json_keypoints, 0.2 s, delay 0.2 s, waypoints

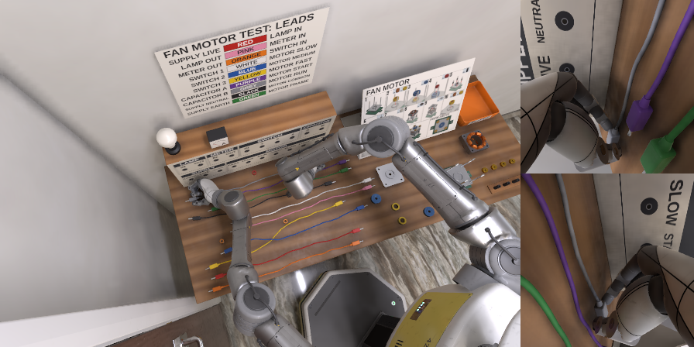R 605 -325 13, -41 -62 -67, 83 -55 0, 9, tips 16 33 134, 17 69 136, 7 47 80, -11 43 71. L 880 98 13, 40 63 -67, -84 54 0, 9, tips 16 -33 134, 17 -69 135, 7 -47 80, -11 -44 71. Base. Camera 480 174 1187, 22 -25 -94, -77 -64 -1
{"right": {"points": [654.2, -251.0, 93.5, 593.0, -317.5, 13.3, 616.9, -333.4, 13.4], "thumb": [15.6, 32.7, 134.2], "index": [16.5, 68.6, 135.6], "middle": [6.7, 46.7, 79.8], "ring": [-10.7, 43.3, 70.9]}, "left": {"points": [832.3, 22.2, 93.3, 867.8, 105.6, 13.3, 892.7, 89.8, 13.3], "thumb": [15.6, -32.5, 134.3], "index": [16.6, -69.1, 135.2], "middle": [6.6, -47.3, 79.6], "ring": [-10.7, -43.6, 71.5]}, "base": [0.0, 0.0, 0.000]}

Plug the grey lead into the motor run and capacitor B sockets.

{"right": {"points": [654.2, -251.3, 93.4, 596.4, -320.0, 13.2, 613.4, -331.2, 13.2], "thumb": [16.8, 38.0, 134.2], "index": [17.5, 60.9, 134.9], "middle": [6.6, 46.8, 79.9], "ring": [-10.7, 43.3, 71.7]}, "left": {"points": [832.5, 22.0, 93.1, 871.7, 103.1, 13.1, 889.3, 91.9, 13.2], "thumb": [16.9, -39.4, 134.4], "index": [17.6, -63.5, 135.4], "middle": [6.6, -47.6, 78.9], "ring": [-10.7, -43.8, 71.0]}, "base": [0.1, -0.5, 0.001]}
